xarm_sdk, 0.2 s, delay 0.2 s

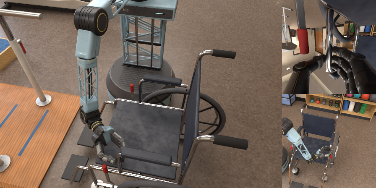R 942 93 615, 68 73 -6, -73 69 3, 14, tips 0 -19 175, 30 17 177, 0 18 178, -30 19 178. Camera 1340 286 1523, -65 -14 -74, -21 98 0
arm.set_servo_cartesian([942.0, 92.8, 614.5, 153.2, 86.3, -160.1])
arm.set_gripper_position(75)
arm.move_thumb(0.0, -18.7, 174.7)
arm.move_index(30.3, 16.8, 177.2)
arm.move_middle(0.0, 18.1, 177.8)
arm.move_ring(-30.3, 19.1, 178.3)

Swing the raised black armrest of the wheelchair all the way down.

arm.set_servo_cartesian([935.8, 83.6, 618.3, 170.9, 85.3, -142.7])
arm.set_gripper_position(89)
arm.move_thumb(0.0, -19.8, 174.8)
arm.move_index(30.3, 18.0, 177.2)
arm.move_middle(0.0, 19.3, 177.8)
arm.move_ring(-30.3, 20.2, 178.3)
